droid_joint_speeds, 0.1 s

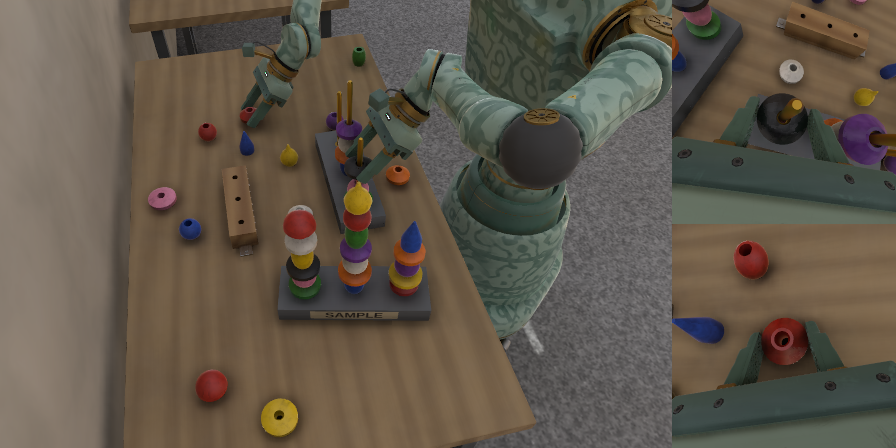R joints 101 46 -123 102 46 -54 106, 611 -260 22, 64 0 -77, -1 -100 -1, 49. L joints 109 30 -111 131 74 -98 137, 486 90 139, 64 -4 -77, -6 -100 0, 55. Torso joints 245. Base. Camera 768 720 826, -22 -58 -78, -93 36 0

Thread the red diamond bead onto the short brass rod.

[0.00, -0.01, 0.00, -0.01, 0.00, 0.01, -0.01, 0.57, -0.20, -0.02, -0.09, -0.10, -0.27, 0.05, 0.00, 0.52, 0.000, 0.000, 0.000, 0.00]
